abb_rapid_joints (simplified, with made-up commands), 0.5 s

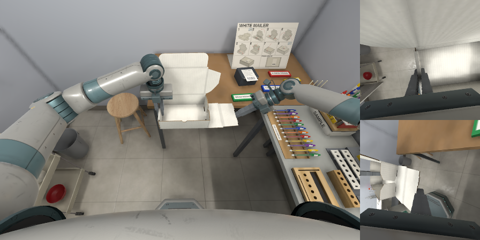R joints 57 59 -79 88 121 -57 7, 573 -285 906, -1 70 -71, 1 -71 -70, 0. L joints 61 25 -70 103 65 -101 71, 571 87 945, 0 0 -100, 1 -100 0, 9. Torso joints 824. Base. Head -1 56. Camera 128 -2 1536, 56 -1 -83, -1 -100 0
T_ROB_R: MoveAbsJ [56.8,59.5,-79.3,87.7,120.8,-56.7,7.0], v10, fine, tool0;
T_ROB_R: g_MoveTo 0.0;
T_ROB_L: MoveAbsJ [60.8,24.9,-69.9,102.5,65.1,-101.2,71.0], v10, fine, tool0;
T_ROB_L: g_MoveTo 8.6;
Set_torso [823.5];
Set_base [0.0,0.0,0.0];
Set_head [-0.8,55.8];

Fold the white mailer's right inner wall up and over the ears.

T_ROB_R: MoveAbsJ [64.7,61.5,-79.7,97.0,115.9,-59.1,20.7], v150, fine, tool0;
T_ROB_R: g_MoveTo 0.4;
T_ROB_L: MoveAbsJ [60.7,25.0,-69.9,102.6,65.1,-101.0,71.0], v10, fine, tool0;
T_ROB_L: g_MoveTo 6.4;
Set_base [0.1,0.0,0.0];
